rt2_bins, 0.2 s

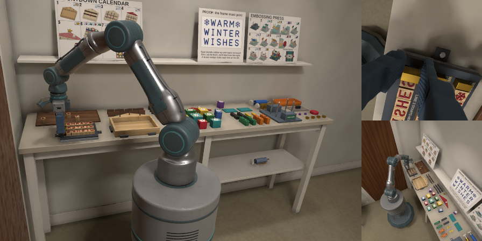R 339 482 49, 2 1 -100, 98 19 2, 23. Base. Camera -867 211 609, 90 -21 -38, -19 -98 9

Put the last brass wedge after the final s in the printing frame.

0 129 127 125 128 128 128 213 128 128 128
